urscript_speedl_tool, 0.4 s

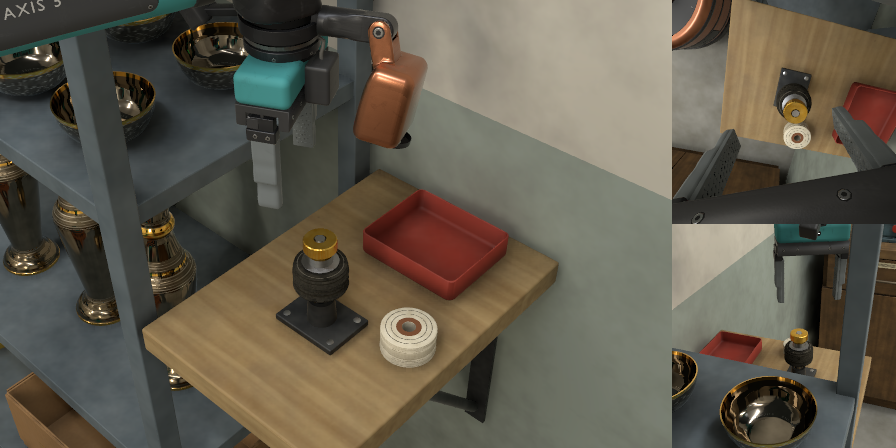R -47 497 687, 0 100 1, 28 0 96, 86. Camera 708, 0 64 77, 100 1 0

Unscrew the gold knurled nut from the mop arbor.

speedl(in_tool([-0.018, 0.012, 0.044, 0.01, 0.00, 1.52]), a=5)
rq_move(79)
